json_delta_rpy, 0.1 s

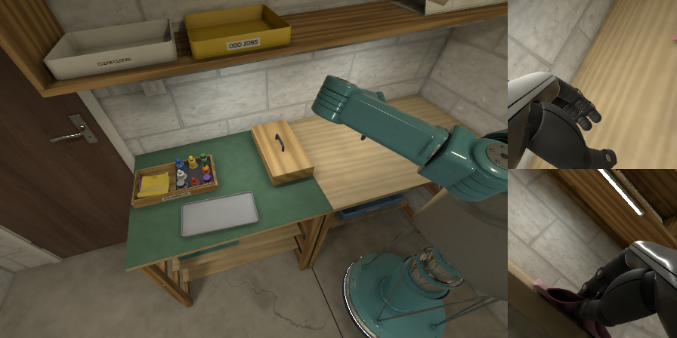R 280 -241 824, 86 -1 -50, 50 -1 86, 0, tips 16 40 125, 24 51 126, 4 50 125. L 484 109 978, 0 -1 -100, -82 58 -1, 37, tips 15 -21 124, 21 -73 125, 4 -73 126. Base. Camera -118 705 1609, 65 -13 -75, -26 -96 -6

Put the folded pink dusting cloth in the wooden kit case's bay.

{"right": {"position": {"x": 4.2, "y": 0.4, "z": 3.6}, "rotation": {"roll": 0.0, "pitch": 3.0, "yaw": -0.1}}, "left": {"grip": 0.40}}
